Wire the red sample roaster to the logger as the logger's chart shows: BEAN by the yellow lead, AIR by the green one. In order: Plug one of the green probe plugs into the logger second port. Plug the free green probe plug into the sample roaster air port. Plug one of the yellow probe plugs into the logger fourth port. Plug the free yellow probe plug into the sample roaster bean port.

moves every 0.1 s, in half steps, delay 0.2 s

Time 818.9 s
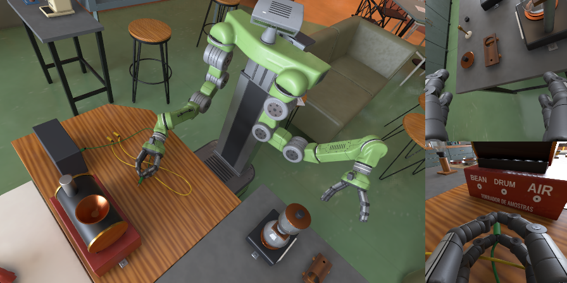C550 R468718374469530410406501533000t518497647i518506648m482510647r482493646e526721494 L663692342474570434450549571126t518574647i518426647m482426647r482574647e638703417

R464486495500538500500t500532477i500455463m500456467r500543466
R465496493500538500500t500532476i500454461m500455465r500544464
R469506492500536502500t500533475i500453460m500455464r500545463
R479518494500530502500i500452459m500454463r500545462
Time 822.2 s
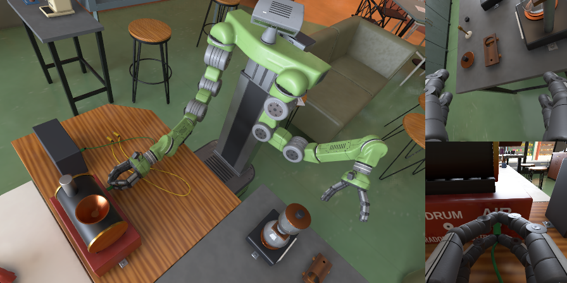C550 R445718361428523435433500574000t518498646i518506647m482510647r482494646e520716471 L664692342474570434450549571126t518574647i518426647m482426647r482574647e638703417

hold
hold
R491498496
R496498501
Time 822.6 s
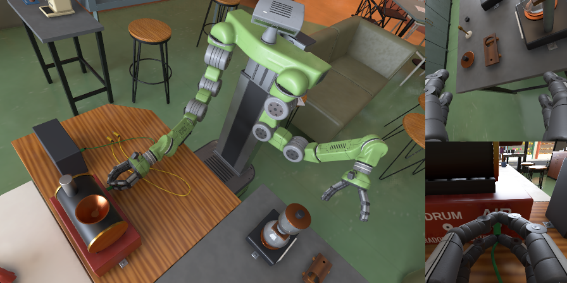C550 R445718360428524435433500574000t518498646i518506647m482510647r482494646e520715471 L664692342474570434450549571126t518574647i518426647m482426647r482574647e638703417

R498498502
R499498504
hold
hold
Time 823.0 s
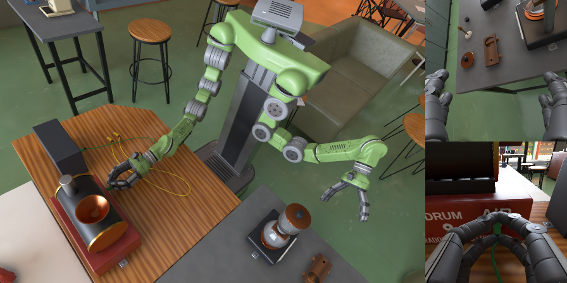C550 R445718361428523435433500574000t518498646i518506647m482510647r482494646e520716472 L663692342474570434450549571126t518574647i518426647m482426647r482574647e638703417

R500498502t500537469m500449452r500550451
Rt500528479i500457464m500457467r500541467
Rt500506494i500483489m500482490r500516490
Rt500489500i500506498m500503499r500494499
Rt500488501i500510500m500506500r500490500
Rm500507500r500490500
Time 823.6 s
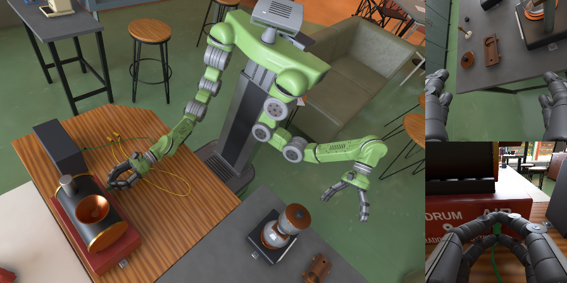C550 R445718361427522435433500574000t518495645i518506646m482510646r482493646e520716472 L663692342474570434450549571126t518574647i518426647m482426647r482574647e638703417

Ri500506501r500493501
Rm500502500r500498500
Rr500501500
Rm500499500
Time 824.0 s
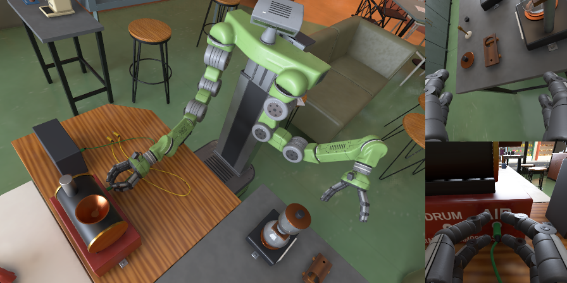C550 R445718361427522435433500574015t518485647i518515646m482517646r482483646e520716472 L663692342474570434450549571126t518574647i518426647m482426647r482574647e638703417

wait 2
R511480514500500498500
R526460525503500496500
R542436538510500492500
R550422546515500487500
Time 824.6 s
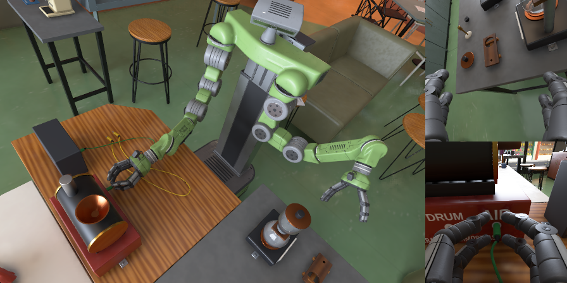C550 R448714363428524435433500574015t518485647i518515646m482516646r482484646e521716474 L663692342474570434450549572126t518574647i518426647m482426647r482574647e638703417

R545426543513500484500
R534446533510500488500
R519470520507500493500
hold
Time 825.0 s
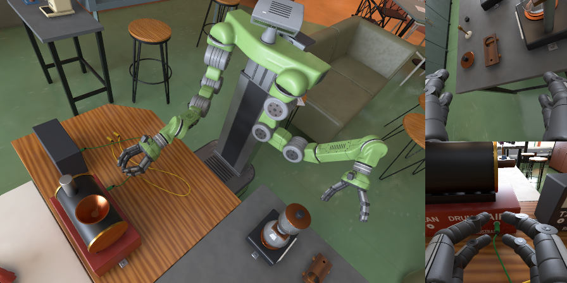C550 R457701371431536437433500574015t518485647i518515646m482516646r482484646e524711476 L664692342474570434450549571126t518574647i518426647m482426647r482574647e638703417

hold
hold
hold
R500488502e500492498 L499488504e500490500
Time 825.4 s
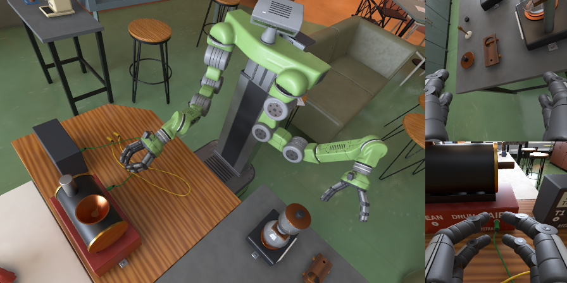C550 R458700372431537438433500574015t518485647i518515646m482516646r482484646e524710476 L663692342474570434450549571126t518574647i518426647m482426647r482574647e638703417

R500472502e500474498 L500470502e500474500
R500456502e500458498 L500456502e500458498
R501450504e500452500 L501450504e500454498
R501454504e500454500 L501454504e500456500
R500466502e500466500 L500466502e500466500
